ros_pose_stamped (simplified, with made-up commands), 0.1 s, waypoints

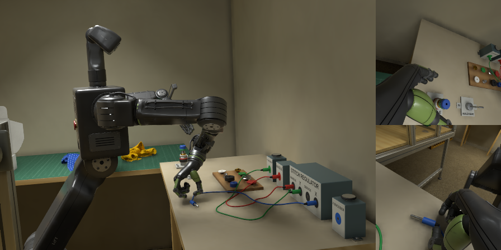R 287 -216 19, 4 -45 -89, -100 -9 -1, 12, tips 17 28 106, 17 67 108, 6 44 74, -10 40 66, -21 39 59. L 444 366 193, -24 -83 -51, -88 -3 47, 96, tips 15 12 123, 21 -106 124, 4 -106 125, -13 -107 122, -28 -104 102. Base. Camera -111 -1498 471, 30 94 -14, 95 -31 -5
right_pose: {position: {x: 0.2869, y: -0.2162, z: 0.0188}, orientation: {x: 0.717, y: -0.657, z: 0.175, w: 0.157}}
right_gripper: {position: 0.0124}
right_thumb: {thumb_x: 0.0171, thumb_y: 0.0276, thumb_z: 0.1063}
right_index: {index_x: 0.0173, index_y: 0.0665, index_z: 0.1075}
right_middle: {middle_x: 0.0064, middle_y: 0.0436, middle_z: 0.0737}
right_ring: {ring_x: -0.0097, ring_y: 0.0399, ring_z: 0.0656}
right_little: {little_x: -0.0215, little_y: 0.0392, little_z: 0.0593}
left_pose: {position: {x: 0.4437, y: 0.3665, z: 0.1931}, orientation: {x: 0.697, y: -0.518, z: 0.175, w: 0.465}}
left_gripper: {position: 0.0960}
left_thumb: {thumb_x: 0.0150, thumb_y: 0.0120, thumb_z: 0.1231}
left_index: {index_x: 0.0211, index_y: -0.1057, index_z: 0.1242}
left_middle: {middle_x: 0.0040, middle_y: -0.1062, middle_z: 0.1253}
left_ring: {ring_x: -0.0125, ring_y: -0.1069, ring_z: 0.1215}
left_little: {little_x: -0.0281, little_y: -0.1044, little_z: 0.1022}
base: {forward: 0.0000, left: 0.0000, turn_left: 0.000}

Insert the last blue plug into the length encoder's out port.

right_pose: {position: {x: 0.2884, y: -0.2224, z: 0.0164}, orientation: {x: 0.717, y: -0.656, z: 0.175, w: 0.155}}
right_gripper: {position: 0.0128}
right_thumb: {thumb_x: 0.0171, thumb_y: 0.0267, thumb_z: 0.1063}
right_index: {index_x: 0.0172, index_y: 0.0663, index_z: 0.1075}
right_middle: {middle_x: 0.0063, middle_y: 0.0437, middle_z: 0.0739}
right_little: {little_x: -0.0213, little_y: 0.0391, little_z: 0.0593}
left_pose: {position: {x: 0.4442, y: 0.3658, z: 0.1931}, orientation: {x: 0.697, y: -0.518, z: 0.175, w: 0.465}}
base: {forward: -0.0001, left: -0.0001, turn_left: 0.000}
